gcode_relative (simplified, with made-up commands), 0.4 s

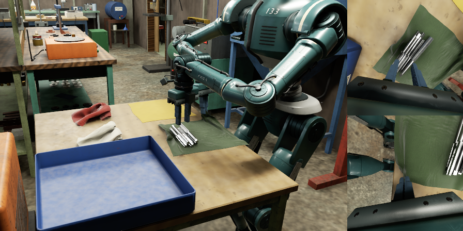R 259 -126 47, -1 17 -99, 94 34 5, 2. L 415 -4 76, 0 0 -100, -95 -32 0, 33. Base. Camera 873 958 518, -37 -85 -37, -92 40 2

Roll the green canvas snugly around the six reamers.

T1 G91 G1 X0.0 Y0.0 Z0.0 A0.0 B0.0 C0.0 S0.0
T2 G91 G1 X15.0 Y9.8 Z-3.4 A0.0 B0.1 C13.3 S38.2
